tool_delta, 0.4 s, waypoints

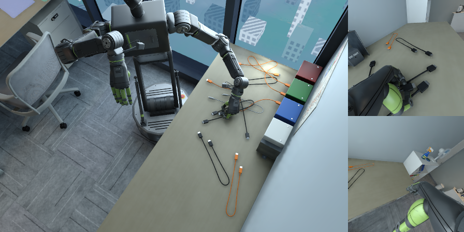R -274 1001 624, 0 100 0, 10 0 -100, 96, tips 15 -12 123, 21 106 124, 4 106 125, -13 107 122, -28 104 102. L 170 1524 757, -50 87 -3, -10 -2 100, 7, tips 18 -31 107, 19 -61 108, 7 -44 64, -10 -42 57, -22 -42 52. Base. Camera 1526, -7 89 44, 100 8 0

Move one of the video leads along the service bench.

R500500500 L500500500500500500516t498510500i498489499m499501510r500502509l501502507 B500500500
